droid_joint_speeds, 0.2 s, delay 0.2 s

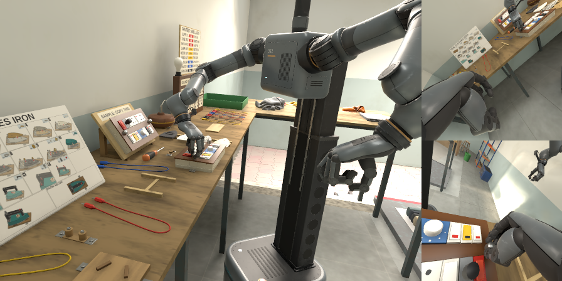R joints 52 43 -70 97 99 -56 -60, 469 -12 68, -2 3 -100, -34 94 3, 10, tips 16 32 123, 24 57 125, 6 60 125, -14 42 56. L joints 52 118 -91 87 164 -54 -94, 348 607 201, 0 -1 -100, -77 64 -1, 11, tips 17 -27 108, 26 -66 109, 6 -44 75, -13 -40 67. Torso joints 759. Base. Camera 818 999 463, -36 -88 -30, -93 36 6

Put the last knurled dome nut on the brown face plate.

[-0.59, 0.09, 0.04, 0.47, -2.32, 0.27, 2.76, 1.00, 0.000, 0.000, 0.000, 0.000, 0.000, 0.000, 0.000, 0.000, 0.000, 0.000, 0.000, 0.000, 0.00, 0.01, 0.00, 0.01, 0.00, 0.00, 0.00, 0.89, 0.000, 0.000, 0.000, 0.000, 0.000, 0.000, 0.000, 0.000, 0.000, 0.000, 0.000, 0.000, 0.000, 0.000, 0.000, 0.00]
